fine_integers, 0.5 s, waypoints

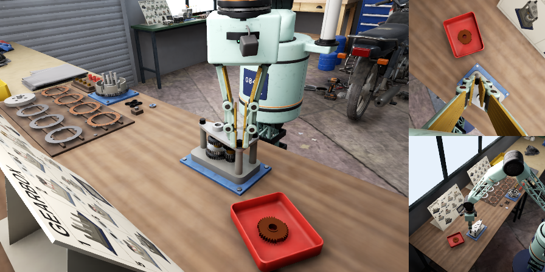R 671 330 949, 0 0 -100, 59 -81 0, 12. Base. Camera 1080 636 1245, -61 -61 -50, -69 72 -3
67073,33038,94912,-29841,-9751,8,1168,0,0,0

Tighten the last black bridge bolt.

67012,32940,94761,-31257,3306,55,0,3,-63,-1
